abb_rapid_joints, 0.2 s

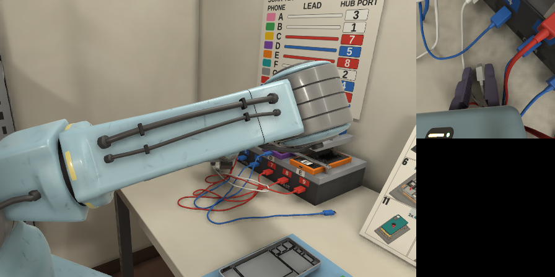R joints 56 76 65 104 69 -26 54, 677 -84 848, 66 30 -69, 41 -91 0, 21. Torso joints 529. Base. Camera -95 -330 1213, 88 33 -34, 37 -93 3
MoveAbsJ [56.1,75.9,65.0,103.9,69.1,-25.8,53.8], vmax, fine, tool0;
g_MoveTo 21.1;
Set_torso [529.2];
Set_base [0.0,0.0,0.0];

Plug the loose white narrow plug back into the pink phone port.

MoveAbsJ [56.7,76.4,65.2,104.6,68.1,-26.2,54.5], vmax, fine, tool0;
g_MoveTo 21.2;
Set_base [-0.1,0.0,0.0];
